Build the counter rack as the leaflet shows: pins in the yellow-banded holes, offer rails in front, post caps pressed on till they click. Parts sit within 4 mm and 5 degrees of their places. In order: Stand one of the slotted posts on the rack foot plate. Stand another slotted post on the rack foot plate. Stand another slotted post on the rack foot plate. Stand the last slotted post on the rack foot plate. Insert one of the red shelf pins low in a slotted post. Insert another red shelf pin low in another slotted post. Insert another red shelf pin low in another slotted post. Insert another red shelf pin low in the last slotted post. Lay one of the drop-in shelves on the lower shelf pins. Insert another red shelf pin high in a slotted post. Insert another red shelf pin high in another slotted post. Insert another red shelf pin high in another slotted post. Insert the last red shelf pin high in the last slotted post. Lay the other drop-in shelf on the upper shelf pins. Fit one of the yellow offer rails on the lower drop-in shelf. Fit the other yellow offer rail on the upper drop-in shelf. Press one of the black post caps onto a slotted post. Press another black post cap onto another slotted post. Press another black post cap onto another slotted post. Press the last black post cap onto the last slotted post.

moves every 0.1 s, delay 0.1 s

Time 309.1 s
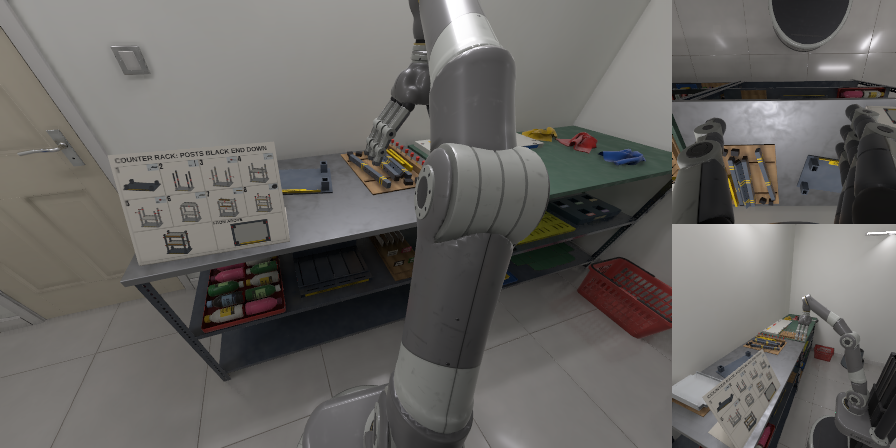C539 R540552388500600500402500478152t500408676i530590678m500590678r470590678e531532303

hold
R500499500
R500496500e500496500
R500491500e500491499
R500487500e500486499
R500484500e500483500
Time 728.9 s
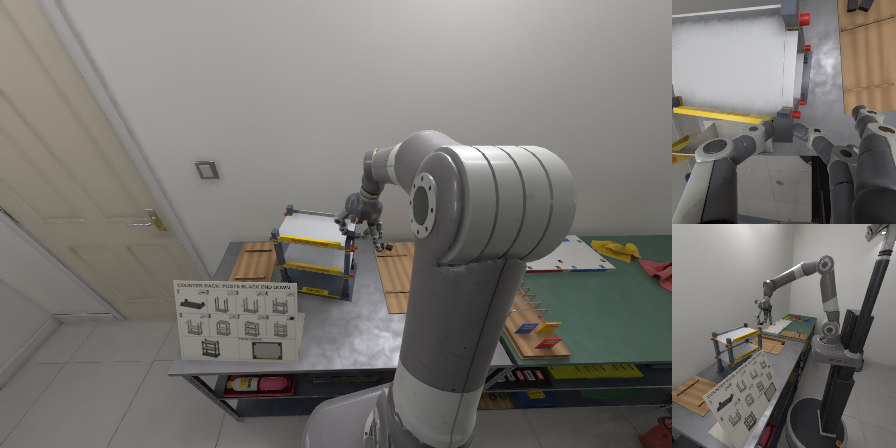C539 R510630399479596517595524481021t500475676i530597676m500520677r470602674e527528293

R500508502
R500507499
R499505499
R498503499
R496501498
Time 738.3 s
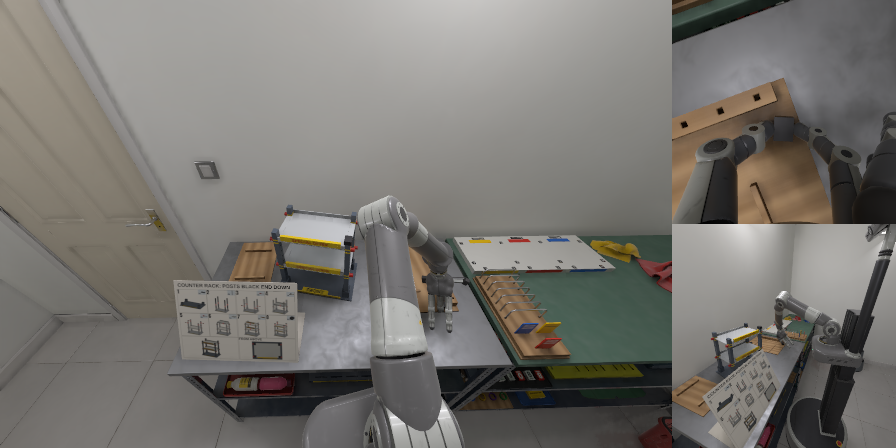C539 R607716385529595489464500407024t500475676i530624657m500522679r470625657e523584357

Rt500509497i500493506m500487495r500492506
Rt500505499i500492506m500493498r500492506
Ri500492506r500492506
Ri500492506r500492505
Ri500492505r500492505
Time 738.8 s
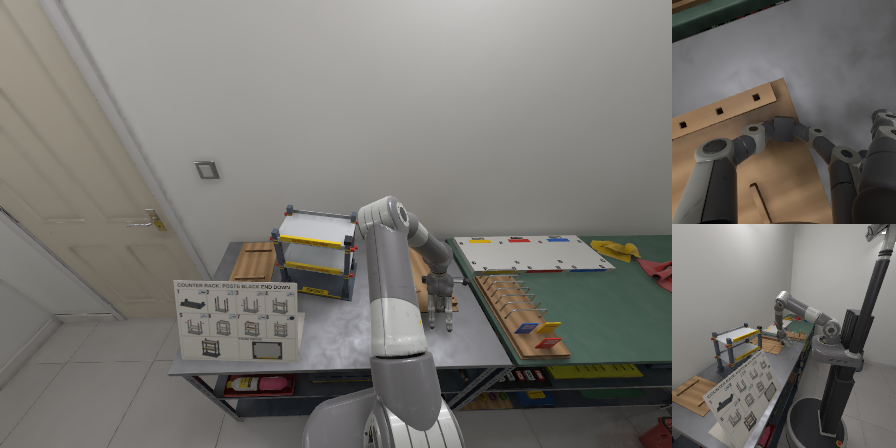C539 R607717384529595488464500407022t500475675i530614665m500521678r470614665e523584357

Ri500492505r500492505
hold
R500499500i500493504r500494504
R500493500r500493504
R500487500r500493504
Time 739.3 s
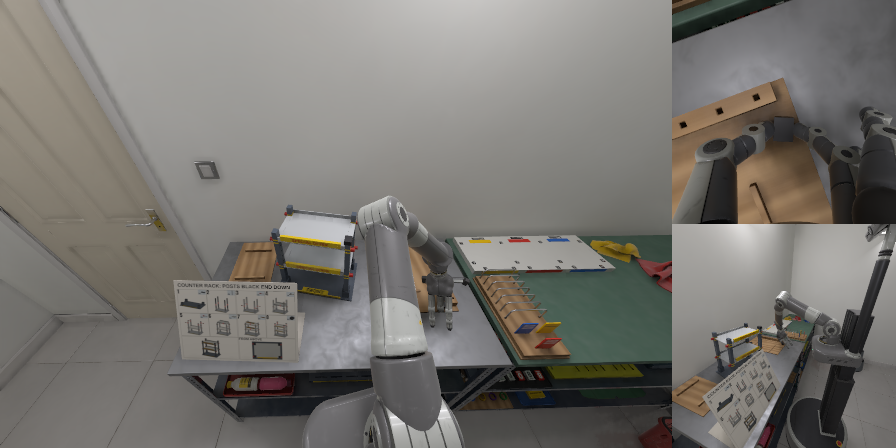C539 R607716384529595488464500407023t500475676i530604672m500521678r470604671e523584357

R500490500i500497501r500494503
hold
Ri500497501
Ri500497501
hold
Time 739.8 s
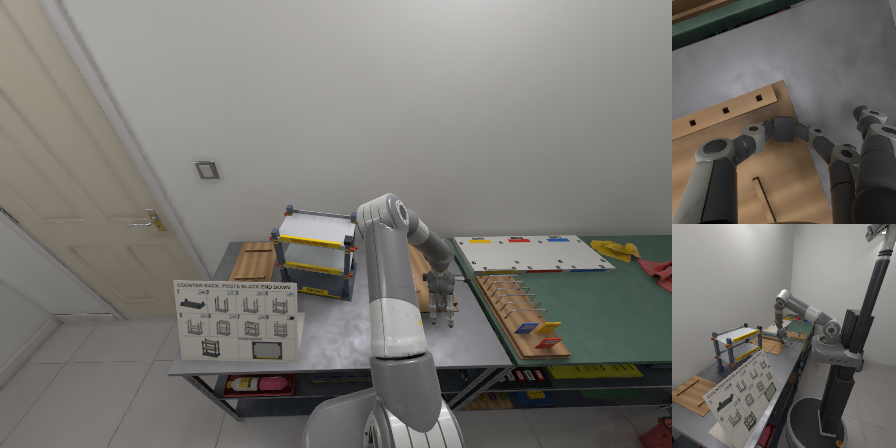C539 R607713384529595488464500407023t500475676i530598675m500521678r470596675e523582356

hold
R495488502500499501500
R487475504501496501500
R475464508502491500500m500491497
R464460512502488500500e476463476
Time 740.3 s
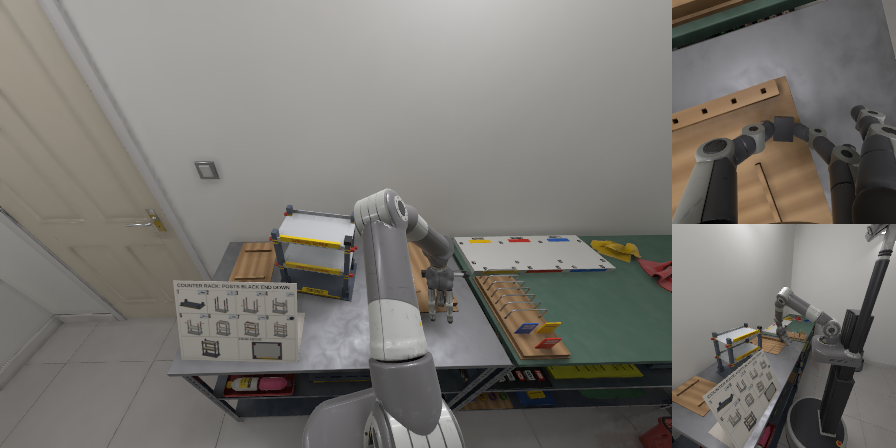C539 R603706386529595491468501405023t500475676i530596676m500521678r470596676e520577353

R458459515502486500500e475463472
R456460516502485501500t500507498m500489496r500499501e476465469
R455461517502484502500t500508497i500499501m500488495e482467468
R456461518502485503500t500509497m500486495
R457461518502486505500t500511496m500484494r500499500
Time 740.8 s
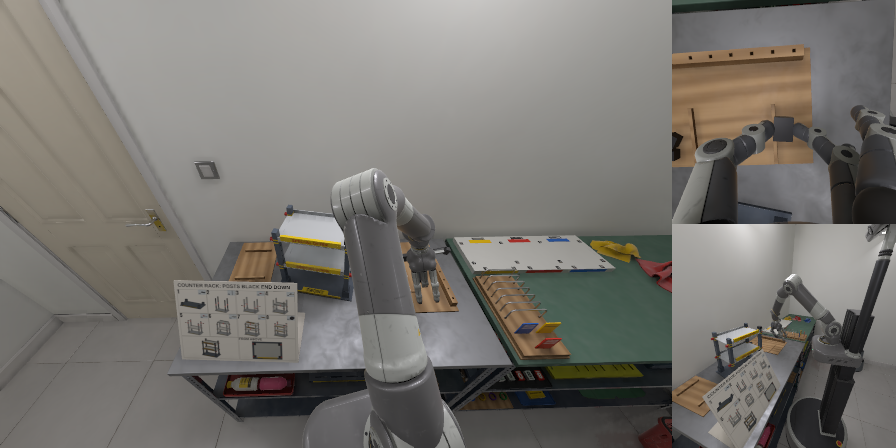C539 R580683395528596504496505400022t500476676i530596676m500521677r470596676e508557338

R458460520503486507500t500512496m500482493
R458460521503486509500
R459460521502486510500t500511496
R459460522502486509500
R458461523502486507500
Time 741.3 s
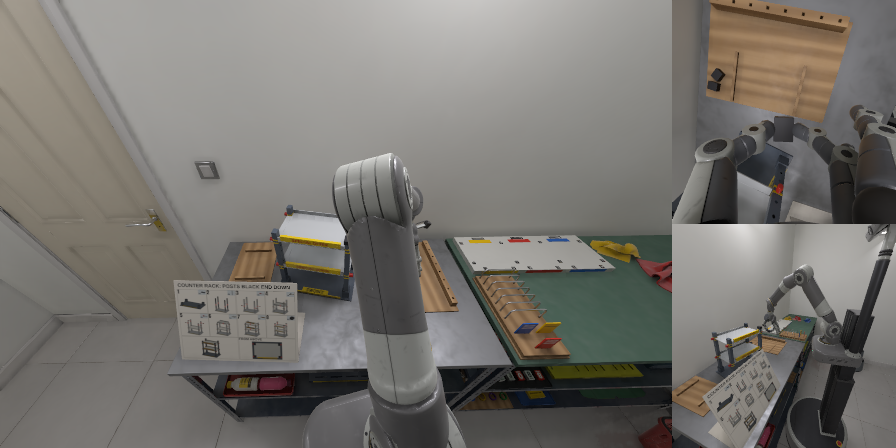C539 R556661406512598515522512403021t500476675i530595677m500521677r470595676e508543322

R457463523502486503500
R455464523502486500500
R453465523502486497500
R452467523503486494500t500510497m500484494
R450470522504486491500t500511496m500482493
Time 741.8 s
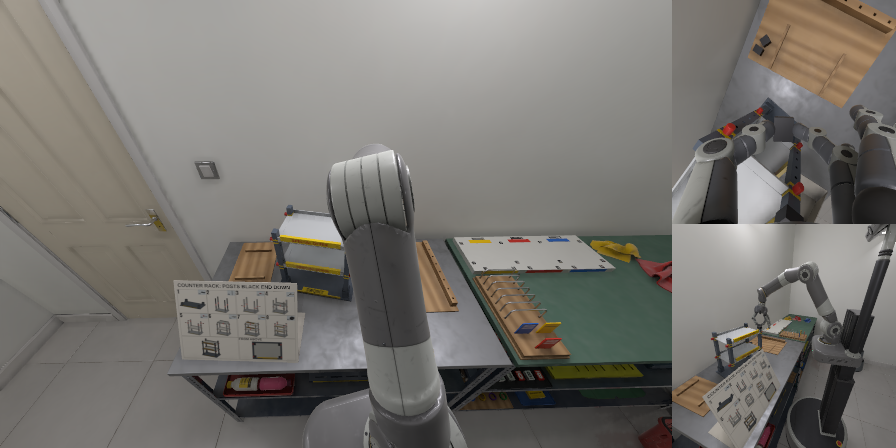C539 R531641419507598521547515413021t500476675i530595677m500521677r470595676e506539315

R448472521504486490500
R446476520504485491500t500510497m500484495
R445481518505485493500t500508497m500486495
R443485516506484496500t500510497m500484494
R442488514506484498500t500511496m500482493
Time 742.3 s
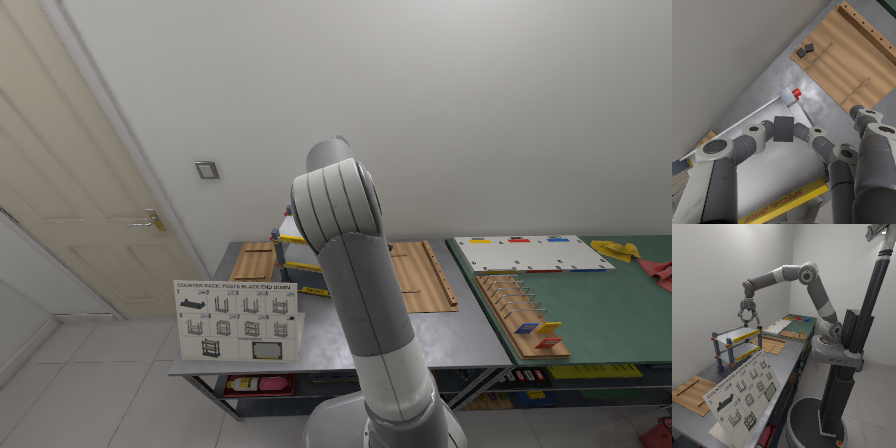C539 R502627430515593532571512431022t500476675i530595677m500521678r470595676e495541312

R442491513506483499500t500510497m500484494
R440494512506483501500t500511496m500482493
R440495511506483502500t500510497m500484494
R441497510507483503500t500511496m500482493
R442501510507483503500
